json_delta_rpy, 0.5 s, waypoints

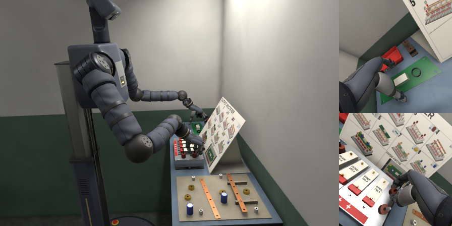R 453 -34 916, -1 10 -99, 98 21 1, 13, tips 15 32 124, 24 60 125, 6 60 125, -10 43 56, -22 42 51. L 515 433 898, 0 0 -100, -100 -3 0, 94, tips 15 8 124, 24 -101 125, 6 -101 125, -10 -40 66, -22 -39 60. Base. Camera 369 -1039 1475, -3 95 -32, 100 2 -4

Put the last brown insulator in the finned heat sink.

{"right": {"position": {"x": 0.3, "y": -0.9, "z": 0.8}, "rotation": {"roll": 0.0, "pitch": -0.1, "yaw": 0.0}, "grip": 0.20, "thumb": {"thumb_x": 0.0, "thumb_y": -3.0, "thumb_z": 0.1}, "index": {"index_x": 0.0, "index_y": 3.5, "index_z": 0.2}, "middle": {"middle_x": 0.0, "middle_y": 3.5, "middle_z": 0.4}, "ring": {"ring_x": -0.1, "ring_y": 0.3, "ring_z": -0.1}, "little": {"little_x": 0.8, "little_y": -0.8, "little_z": 0.6}}, "left": {"thumb": {"thumb_x": -0.1, "thumb_y": 0.0, "thumb_z": 0.1}, "index": {"index_x": 0.0, "index_y": 0.1, "index_z": 0.0}, "middle": {"middle_x": 0.0, "middle_y": -0.8, "middle_z": 0.0}, "ring": {"ring_x": -0.1, "ring_y": -0.2, "ring_z": -0.6}, "little": {"little_x": 0.5, "little_y": -0.1, "little_z": -0.2}}}
